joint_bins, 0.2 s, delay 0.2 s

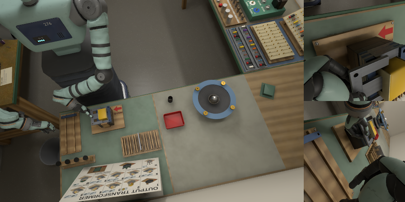R joints 62 63 -92 103 104 -22 -54, 427 -169 112, 30 2 -95, -2 100 2, 12, tips 13 22 105, 13 57 106, 5 36 62. L joints 49 3 -89 77 72 -152 5, 385 59 91, 78 62 2, 9 -14 99, 1, tips 12 -32 104, 17 -45 105, 4 -45 104. Torso joints 382. Base. Camera 776 393 1097, -38 1 -93, 20 98 -7

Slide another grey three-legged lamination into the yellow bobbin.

128 128 128 128 128 128 128 38 128 128 128 128 128 128 128 128 128 130 128 126 128 130 130 129 0 128 128 128 128 128 128 128 128 128 128 128 128 128
